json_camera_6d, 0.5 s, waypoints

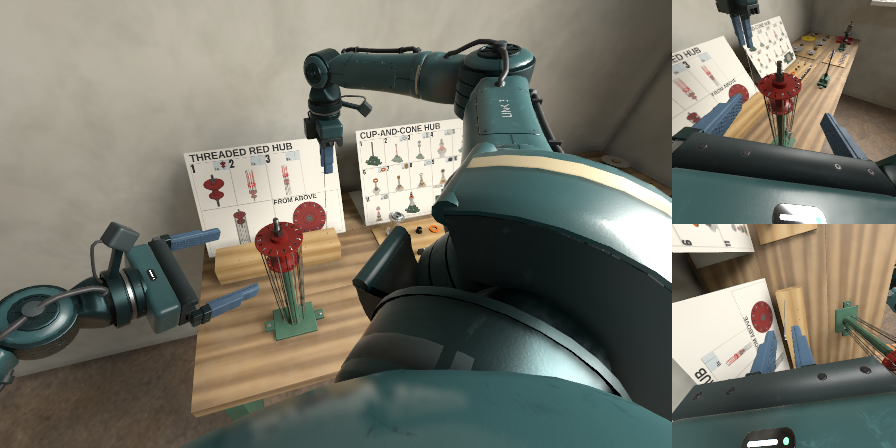R -22 -141 690, 0 73 68, 27 66 -70, 22. L -163 58 443, 67 -20 72, 63 66 -40, 110. Base. Head -55 43. Camera 658, 0 -73 -68
{"right": {"position": [-0.022, -0.141, 0.690], "rotation": [0.964, -0.183, 0.194, 0.267, 0.658, -0.704], "gripper": 0.022}, "left": {"position": [-0.163, 0.058, 0.443], "rotation": [0.391, -0.722, -0.570, 0.632, 0.661, -0.404], "gripper": 0.110}, "base": [0.000, 0.000, 0.000], "head": [-0.965, 0.750]}

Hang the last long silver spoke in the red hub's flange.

{"right": {"position": [-0.021, -0.133, 0.698], "rotation": [0.964, -0.184, 0.194, 0.267, 0.658, -0.704], "gripper": 0.022}, "left": {"position": [-0.163, 0.058, 0.443], "rotation": [0.391, -0.722, -0.570, 0.632, 0.661, -0.404], "gripper": 0.110}, "base": [0.000, 0.000, 0.000], "head": [-0.964, 0.750]}
